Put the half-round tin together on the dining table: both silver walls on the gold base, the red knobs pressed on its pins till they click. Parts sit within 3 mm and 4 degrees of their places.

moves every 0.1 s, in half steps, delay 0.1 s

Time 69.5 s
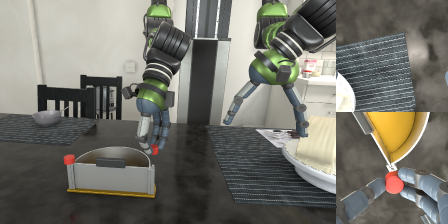C516 R492553361500600503544497590014t500485645i512516646m488516646e491485461 L553535358500600500405500531126t500575645i512426647m488426647e585483438

hold
hold
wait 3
R499498504
hold
hold
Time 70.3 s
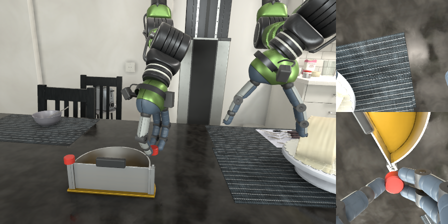C516 R492553361500600503544497590015t500485645i512516647m488517646e491485461 L553535358500600500405500531126t500575645i512426647m488426647e585483438

hold
R500514502498500498500
R500528502498498498500
R500536502
R500534500498498498500
R500528500
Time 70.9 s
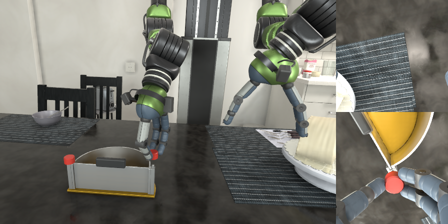C516 R492557361501600502543497590015t500485645i512516647m488517646e491485461 L553535358500600500405500531126t500575645i512426647m488426647e585483438

R500522502
R500516502
R500514502
R500510502
hold
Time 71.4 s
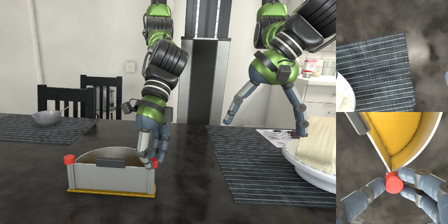C516 R492562361502600502543498590015t500485645i512516647m488517646e491484459 L553535358500600500405500531126t500575645i512426647m488426647e585483438

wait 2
Rt500505499i500495499m500496499
Rt500501500i500499500m500499500
Rt500499500i500502500m500502500
Rt500497500i500503500m500503500
Rt500496500i500504500m500504500
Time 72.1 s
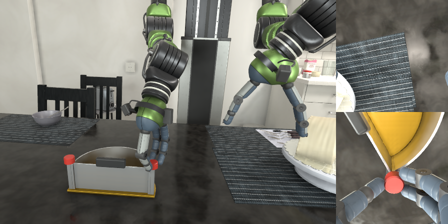C516 R492562361501600502543498590019t500482646i512518647m488519646e491484459 L553535358500600500405500531126t500575645i512426647m488426647e585483438

Rt500491500i500508500m500508500
Ri500506500m500506500
Rm500503500
hold
hold
R498492502
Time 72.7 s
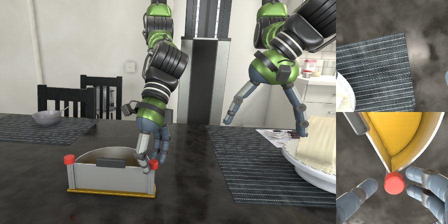C516 R492563361501600502543498590034t500474646i512525647m488525646e491484459 L553535358500600500405500531126t500575645i512426647m488426647e585483438

R498484502498500502500
R498478502t500506500i500494500m500495500
R500478502
R500482502498500500500t500506500i500494500m500495500
R500488502t500506500i500494500m500495500
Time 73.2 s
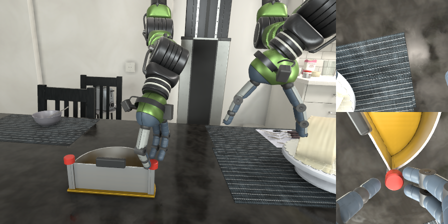C516 R492559361501600501543499590024t500479646i512520647m488520646e491485461 L553535358500600500405500531126t500575645i512426647m488426647e585483438

R500494502t500506500i500494500m500495500
Rt500506500i500494500m500495500
Rt500506500i500494500m500495500
Rm500495500
Rm500495500
